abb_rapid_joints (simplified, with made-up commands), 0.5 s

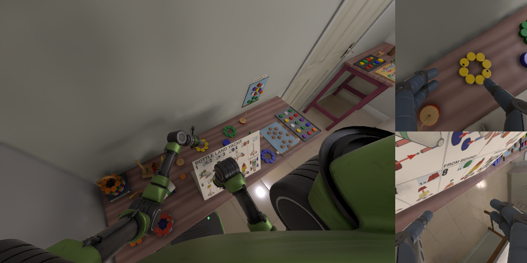R joints -14 -31 134 5 -102 107, 247 -248 1007, -4 -57 -82, -2 -82 57, 100, tips 0 -59 146, 12 58 147, -12 58 146. L joints -31 14 80 38 -68 82, 550 -119 962, 41 -15 -90, -38 -92 -2, 77, tips 0 48 146, 12 -47 147, -12 -46 147. Torso joints 790. Base. Camera 100 -19 1783, 53 -15 -83, -27 -96 0
T_ROB_R: MoveAbsJ [-13.8,-31.4,134.1,5.2,-102.4,107.4], v10, fine, tool0;
T_ROB_R: g_MoveTo 99.6;
T_ROB_R: Set_thumb [0.0,-59.0,145.6];
T_ROB_R: Set_index [11.5,57.7,147.0];
T_ROB_R: Set_middle [-11.5,57.7,146.4];
T_ROB_L: MoveAbsJ [-30.8,13.8,80.5,38.1,-68.1,82.2], v10, fine, tool0;
T_ROB_L: g_MoveTo 77.2;
T_ROB_L: Set_thumb [0.0,47.8,145.6];
T_ROB_L: Set_index [11.5,-46.5,146.9];
T_ROB_L: Set_middle [-11.5,-46.5,146.6];
Set_torso [789.7];
Set_base [0.0,0.0,0.0];

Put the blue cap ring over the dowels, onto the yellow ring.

T_ROB_R: MoveAbsJ [4.7,-25.8,132.1,-7.6,-103.4,100.6], v200, fine, tool0;
T_ROB_R: g_MoveTo 100.1;
T_ROB_R: Set_thumb [0.0,-59.5,145.5];
T_ROB_R: Set_index [11.5,58.0,147.0];
T_ROB_R: Set_middle [-11.5,58.0,146.4];
T_ROB_L: MoveAbsJ [-34.5,23.3,58.5,41.4,-58.0,71.9], v200, fine, tool0;
T_ROB_L: g_MoveTo 99.7;
T_ROB_L: Set_thumb [0.0,59.0,145.5];
T_ROB_L: Set_index [11.5,-57.8,146.7];
T_ROB_L: Set_middle [-11.5,-58.0,146.4];
Set_base [0.0,-0.2,0.0];
